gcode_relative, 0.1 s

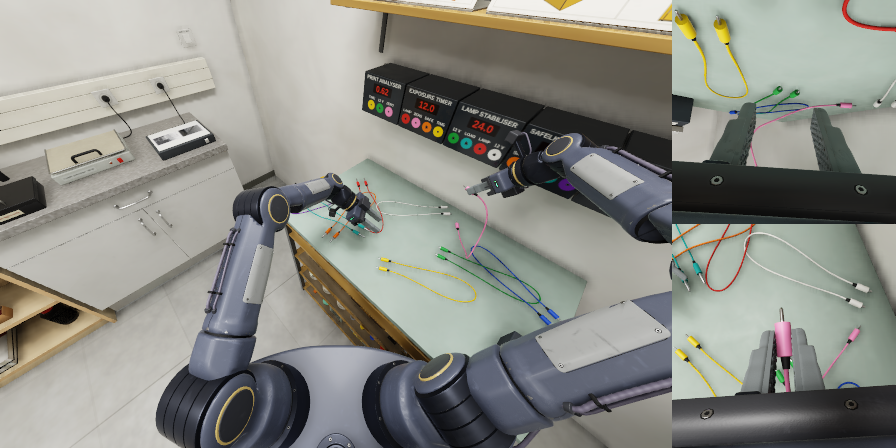R 548 -405 303, 50 27 -82, 48 -88 0, 12. L 575 -150 114, -20 -76 -62, 97 -26 0, 45. Base. Head 0 50. Camera 51 -2 739, 64 0 -77, 0 -100 0

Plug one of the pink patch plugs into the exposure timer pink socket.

T1 G91 G1 X1.2 Y9.2 Z17.9 A0.2 B0.1 C-2.8 S0.0
